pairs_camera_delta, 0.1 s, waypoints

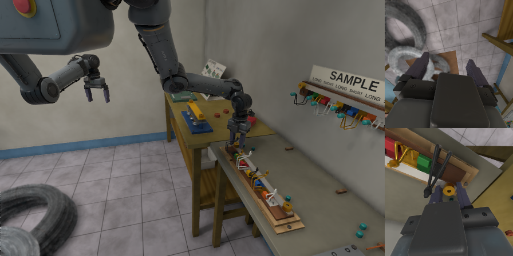R 213 75 973, 0 89 46, -78 -29 56, 37. L -526 -159 1142, 0 89 46, 99 7 -13, 94. Base. Camera 1387, 0 -89 -46

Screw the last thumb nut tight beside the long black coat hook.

R: position x=+0 y=+0 z=+0 rotation rx=+0.3 ry=-25.7 rz=-13.3 | L: position x=+0 y=+0 z=+0 | base forward=+0 left=+0 turn_left=+0.0
